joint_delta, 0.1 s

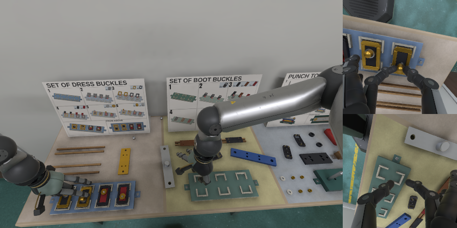R joints 89 30 -113 124 -70 -14 154, 373 -116 80, 1 1 -100, 89 46 1, 24, tips 0 -22 145, 23 102 129, 0 20 146, -23 98 133. L joints 82 81 -113 122 -64 -18 44, 339 399 46, 1 1 -100, -11 99 0, 11, tips 0 15 145, 23 -90 139, 0 -14 147, -23 -90 138. Torso joints 792. Base. Head -3 49. Camera 133 -2 716, 66 -4 -75, -5 -100 0

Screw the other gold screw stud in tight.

R500500500500500500500499t500499500i500500500m500500500r500504496 L530499464501508500220489t500496498i500500500m500505498r500501500 B500500500
